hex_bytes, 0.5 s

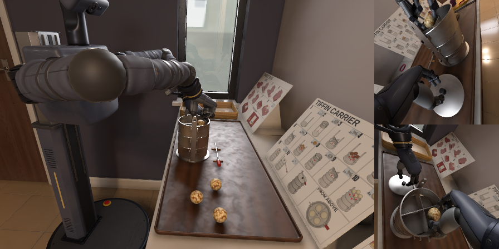R 60 295 718, 1 100 0, 73 -1 68, 20, tips 15 22 124, 15 71 125, 6 44 68, -10 42 60, -21 40 55. L 37 402 908, 0 100 0, -62 0 79, 30, tips 15 -25 124, 24 -69 125, 6 -69 126, -10 -40 66, -21 -39 59. Base. Camera 454, 1 39 92, 100 -3 0

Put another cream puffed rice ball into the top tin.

800800800800800800BD87FE7B18037FC8538048007FF82C8028028257FA800818800800800800800800B06800800800800800800800800800800800800800800800800800800
